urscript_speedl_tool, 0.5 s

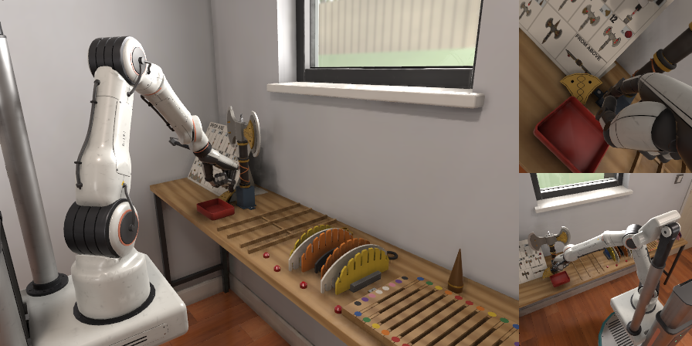R -173 475 1304, -5 100 -4, 67 6 74, 0, tips 47 111 134, 41 156 172, 7 57 91, -14 53 83, -31 53 77. Base. Camera 555, -1 29 96, 100 4 0

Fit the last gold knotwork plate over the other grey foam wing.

speedl(in_tool([0.019, 0.011, 0.090, 0.00, 0.00, 0.00]), a=5)
rq_move(255)
set_thumb([0.000, 0.000, 0.000])
set_index([0.000, 0.000, 0.000])
set_middle([0.000, 0.000, 0.000])
set_ring([0.000, 0.000, 0.000])
set_little([0.000, 0.000, 0.000])
set_base([0.000, 0.000, 0.000])
